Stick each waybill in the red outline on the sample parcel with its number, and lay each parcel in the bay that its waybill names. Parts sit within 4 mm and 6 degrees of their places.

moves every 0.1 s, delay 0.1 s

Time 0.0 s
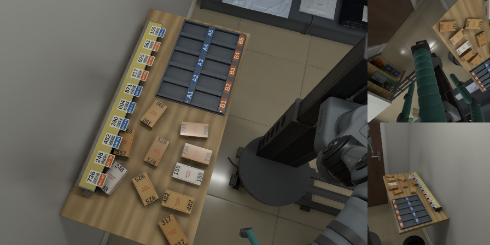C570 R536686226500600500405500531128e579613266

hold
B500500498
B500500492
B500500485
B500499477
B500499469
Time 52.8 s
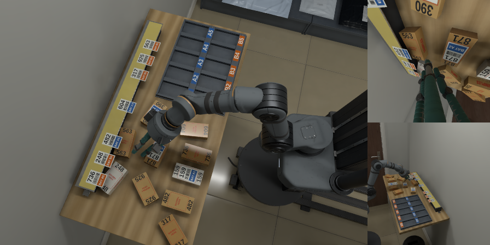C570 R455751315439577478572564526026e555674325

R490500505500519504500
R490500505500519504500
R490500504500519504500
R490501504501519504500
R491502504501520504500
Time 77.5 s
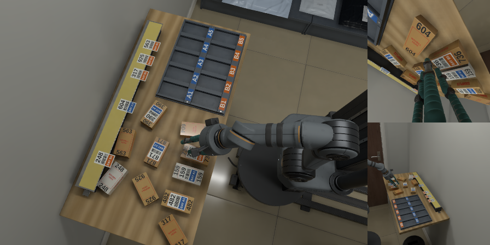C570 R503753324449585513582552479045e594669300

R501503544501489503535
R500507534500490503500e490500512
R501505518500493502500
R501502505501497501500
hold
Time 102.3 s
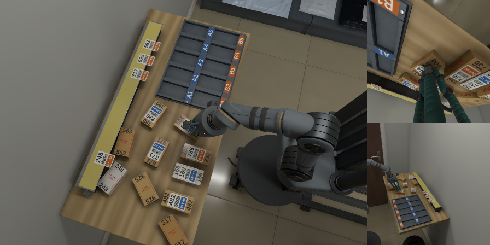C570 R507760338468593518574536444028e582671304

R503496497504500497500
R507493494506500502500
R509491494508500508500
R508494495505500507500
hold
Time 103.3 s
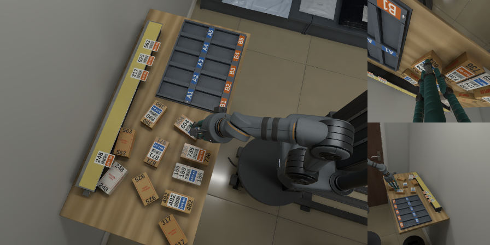C570 R510757335463589527572545448029e590670300

R492500504502502503500
R485500508503503505500
R487505507503502503500
R494509504
R499507501
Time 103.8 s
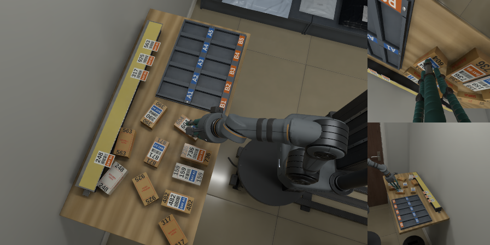C570 R505759338461587531569550447029e587671300

R501502500
R500497501
R497493503
R484492512
R473498520
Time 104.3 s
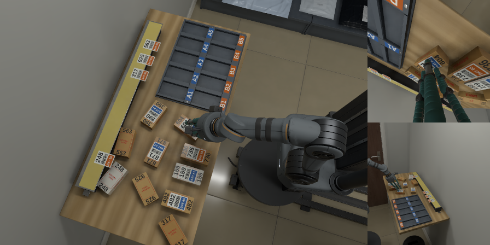C570 R503757340460586531569550447029e584671301

R478506517
R491511507
hold
R502503499
hold
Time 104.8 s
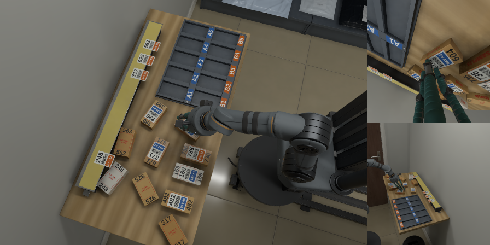C570 R497759345460586531568551447029e578672305

hold
R498492496500498500540
R496483492500494501540
R492482488501488502540
R491490485502484502540
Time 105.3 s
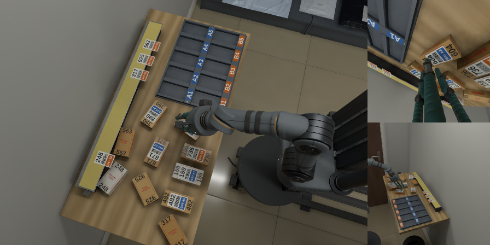C570 R495754342456586528572552454042e580671304

R489496482502482503540
R489499481501481503540
R489499481501481504540
R488500481500481504536
R488500480500481503500
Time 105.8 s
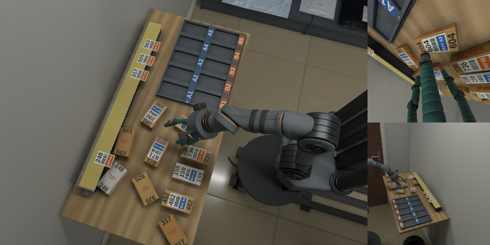C570 R489753332444582513580557482086e582670305

R488500481500481503500e496500504
R489499480500481504500e495500504
R489499479500481504500
R489500480500481504500
R488500481499481503500
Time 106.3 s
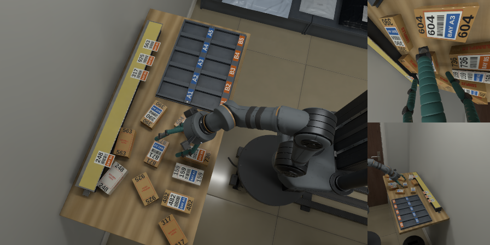C570 R483753321438578493578562510104e579670308

R489499480498481503500
R489499479498481504500
R489499480499481504500
R490499480499481503500
R490499480498481503500
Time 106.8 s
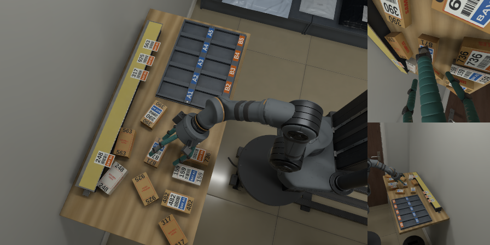C570 R477753311440575470567567534104e571671314

R490500480497481503500
R490500480497481503500
R490500481497481503500
R491499481497481503500
R491499481497481503500
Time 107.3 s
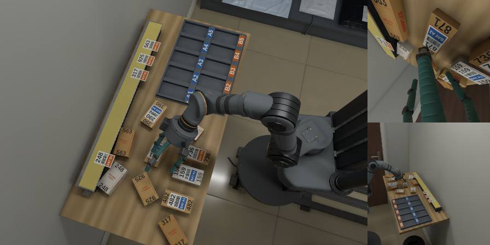C570 R472752301450571450550571550104e561674320

R491499480497482502500
R491500480497482502500
R490500481496482502500
R490500481496482502500
R489500479496482502500
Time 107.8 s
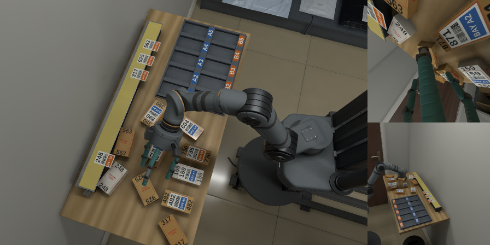C570 R467752290470565430526576560104e542682328

R488500476496482501500
R488500477496482501500
R489501480496482501500
R492503485496483501500
R495504489496484501500
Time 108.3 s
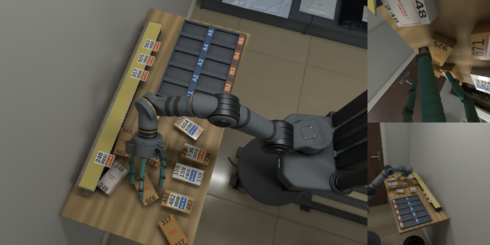C570 R462753279493561421506579561104e526695330

R497503494497490501500
hold
hold
hold
hold
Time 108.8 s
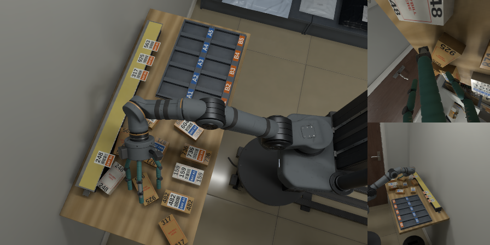C570 R461754277502559419498581559104e518706332

R500509500
R501518499
R500522499
R500520500
R500512500
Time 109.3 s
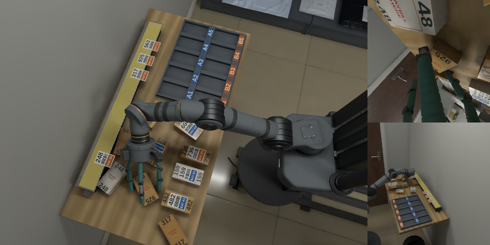C570 R461762277502558419498581558104e517707332

hold
hold
hold
R500500500500501500461
hold
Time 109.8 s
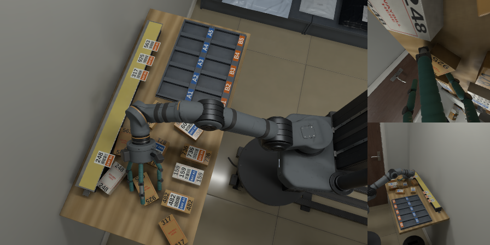C570 R461763277502559419498581559103e517707332

hold
hold
hold
hold
R500501500
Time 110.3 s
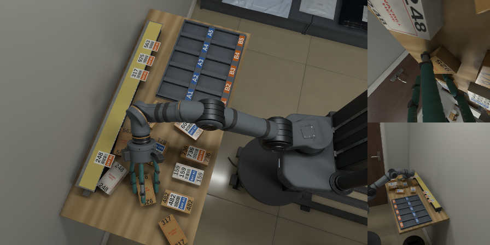C570 R461763277501559419499581559072e517707332

hold
hold
hold
hold
R500501500500500500504
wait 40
R499489500
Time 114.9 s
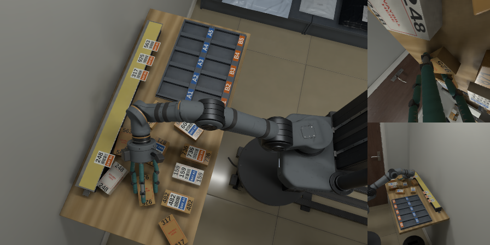C570 R461763277501559419499581559070e517707332

R499478501
R498478503500505500500
R497488504499511500500
R497495502499515500500
R498498502500518500500
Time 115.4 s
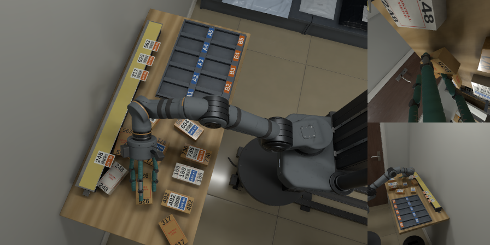C570 R460755279493558419505581558069e524698331

R498499502501519500500
R498499502501519500500
R498500502501519500500
R498500502501519499500
R498500502501518499500
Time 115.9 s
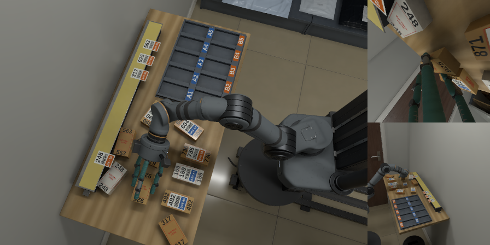C570 R458755280465558427525581553069e538686324

R497500502500518500500
R497500502500519500500
R498500503501519500500
R498500503501519500500
R498500503500519500500
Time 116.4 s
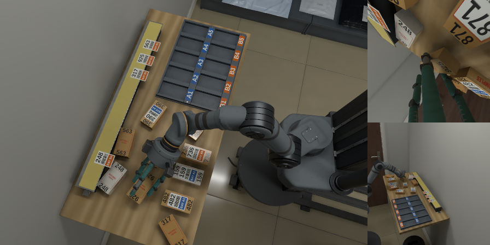C570 R457755281442558443541581541069e550680314

R498501504500519500500
R498501504501519500500
R498500503501519500500
R498500503500519500500
R498501503500519500500
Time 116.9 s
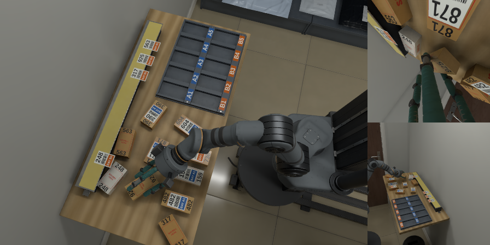C570 R456755283426559466553581524069e559678303

R498501503501519500500
R498500503501520500500
R498500503501519501500
R498504503501515501500
R498507504500511501500
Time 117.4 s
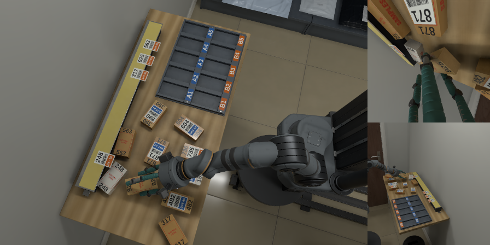C570 R455757285420559493559581505069e567685290

R497505503
R498501501
hold
hold
R499499499500500500500
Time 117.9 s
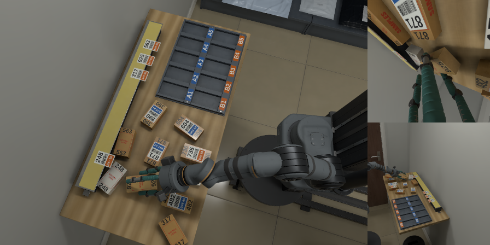C570 R455759286419559499559581501068e568689289

hold
R500500500
hold
hold
R503503500500494500500
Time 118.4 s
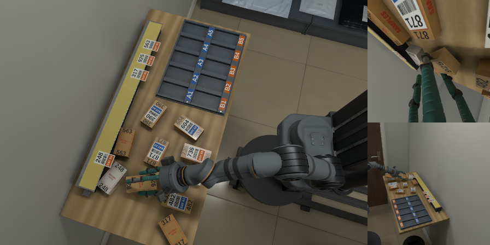C570 R455759286419559499559581501068e568689289

R505506500500489500500
R505509500
R503510499
R502508499500499500500
R500504500
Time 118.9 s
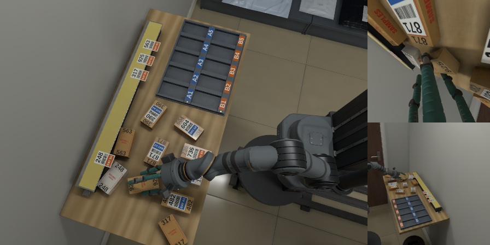C570 R457762286419558491558581507068e566688292

R499503501
R500503500
hold
hold
R500503500501500499511
hold
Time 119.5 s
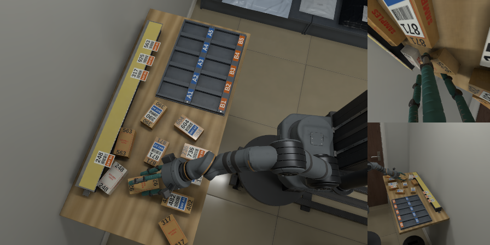C570 R457763286419558490558582506068e566688292

hold
hold
hold
hold
R500482500
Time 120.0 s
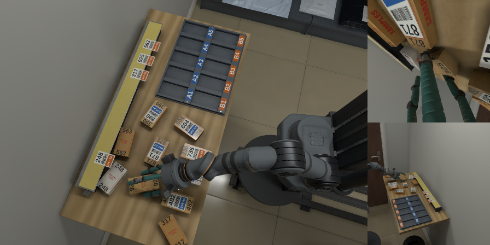C570 R457763286420559491558581507079e566688292

R500468500
R500475500
R500492501500500500500
hold
R500500499
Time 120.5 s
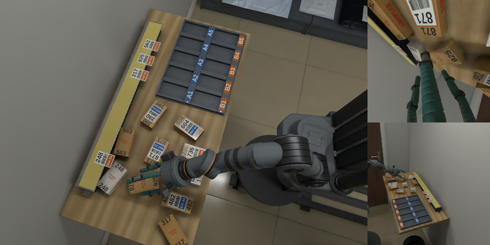C570 R457754286419559491558581507079e567681293

R500499501500500500460
R501491510500501500460
R503483522500502500460
R505487538500504499460
R506496550500505498463
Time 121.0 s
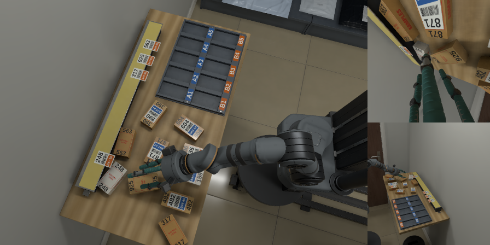C570 R458749292419558493558581506059e568678295

R507500554500505498500
R508501555500505498500
R508501555500505499500
R507502555500505499500
R508502555500505498500
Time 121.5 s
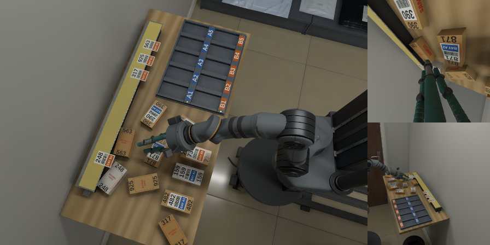C570 R462749324421561501561580500026e569672310

R508501555500506498500
R507500555500506498500
R507500554500506499500
R507501555499506499500
R508501555499505498500
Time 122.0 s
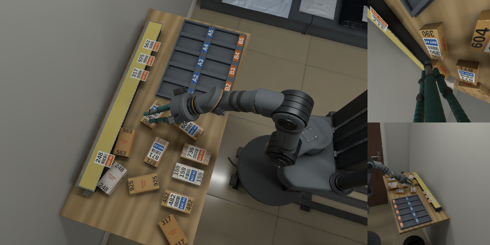C570 R467750353423563509562578492026e568671323

R508500555500505498500
R508500555500506499500
R507500553500506499500
R507500554500506499500
R508500555500505499500
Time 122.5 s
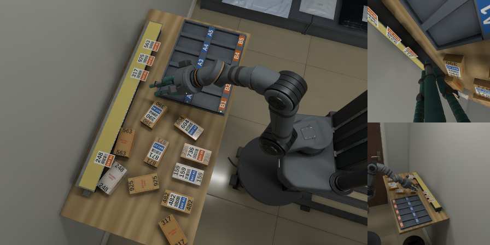C570 R471750382426565516563576486026e565672337

R508501555500505499500
R505502553500505499500
R501504547500505499500
R494508534500504499500
R490510520
